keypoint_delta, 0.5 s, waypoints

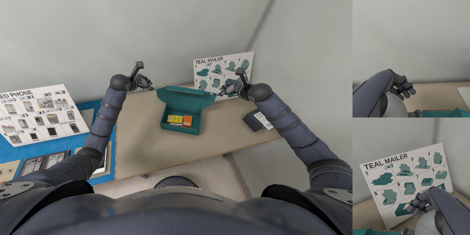R 240 459 460, -55 77 31, 54 4 84, 31, tips 15 24 124, 21 70 125, 4 70 125, -13 71 121, -28 73 110. L -141 465 509, 57 78 25, 44 -3 -90, 31, tips 15 -24 124, 21 -69 125, 4 -70 125, -12 -71 122, -27 -73 109. Base. Head 1 57. Camera 1507, 0 84 54, 100 0 0

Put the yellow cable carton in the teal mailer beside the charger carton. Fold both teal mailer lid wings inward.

R473531498504499508496499495t500504500i500496500m500495500r500494500l500495500 L540533500496501507503501492t500496500i500505500m500504500r500506500l500505500 B500500500 E499500
